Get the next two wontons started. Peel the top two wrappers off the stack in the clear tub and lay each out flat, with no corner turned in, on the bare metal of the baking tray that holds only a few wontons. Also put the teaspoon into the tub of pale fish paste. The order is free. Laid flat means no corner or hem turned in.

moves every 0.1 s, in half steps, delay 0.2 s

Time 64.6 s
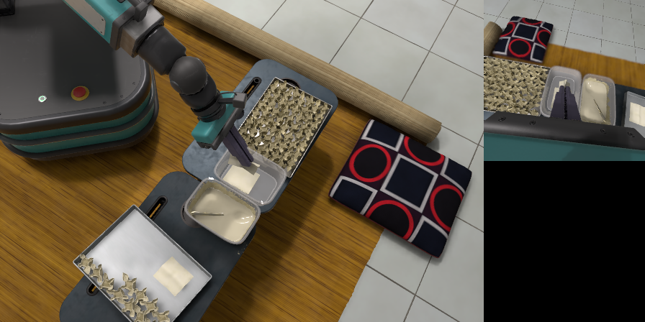C564 R515716348547584473451500413002e464648380

R492504492
R483502480500502500500
R466502463500506500500
R452502446500508500500
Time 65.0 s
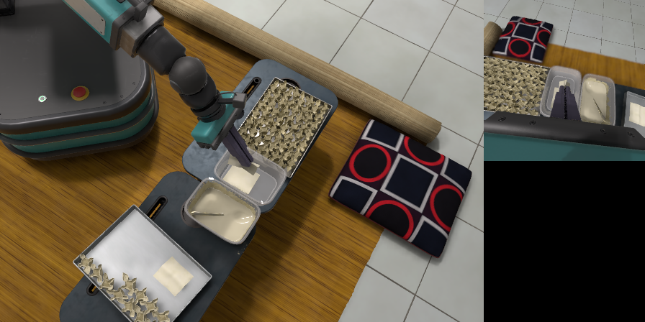C564 R514716347547584473451500413002e463648379

R435504429500508500500
R427504419500510502500
R420504419500512502500
R417502422500512502500
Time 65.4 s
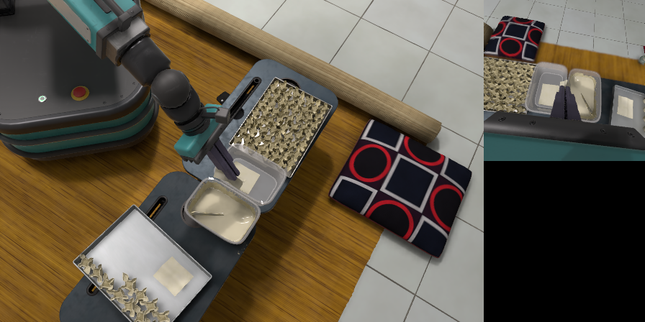C564 R505716336546584472447500415002e455648372

R414502424500510500500
R410502427498510500500
R407504432499512502500
R406504435499512502500
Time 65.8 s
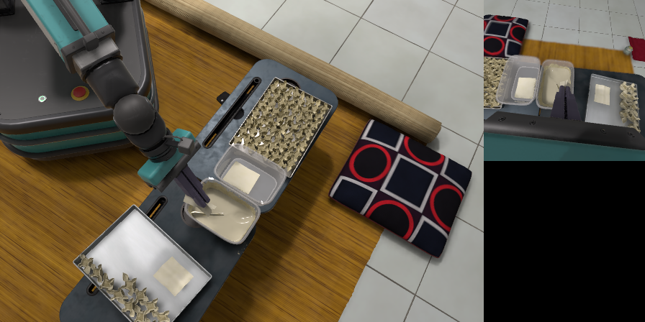C564 R487716320544584469441501419002e443648360

R407508438498512500500
R408516444500510500500
R424534459500508500500
R444556475498506500500
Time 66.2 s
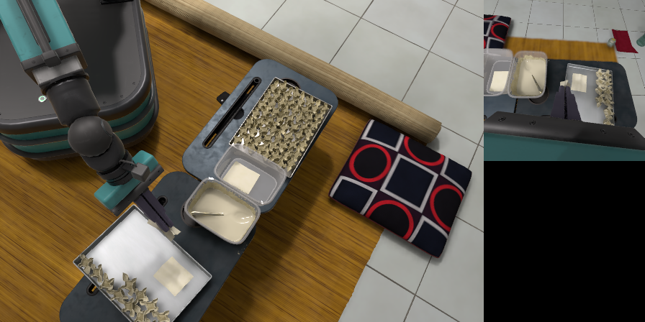C564 R467716306541584465435500424002e428648351

R467570490
R484576500
R493566504
R497552505
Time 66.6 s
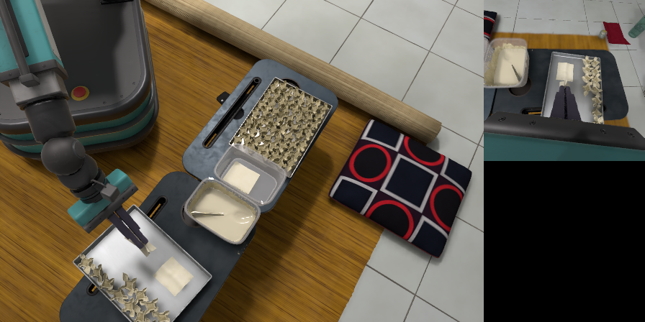C564 R455726300540584463432500427002e419657347

R499542502
R500540500
R500530500
R500522500
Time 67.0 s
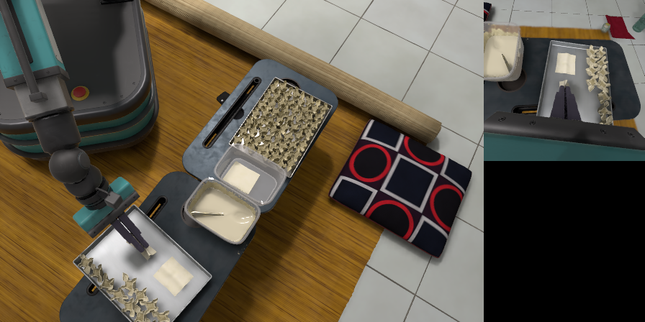C564 R454738301540584462432500427002e418667347

R500512500
R500506500
hold
hold
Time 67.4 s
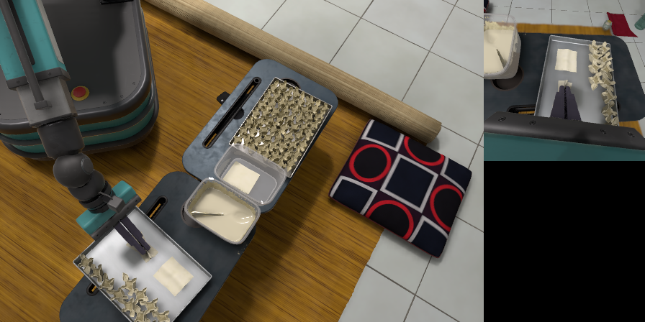C564 R454742301540584462432500427002e418670347

R500506500502500500531
hold
hold
hold
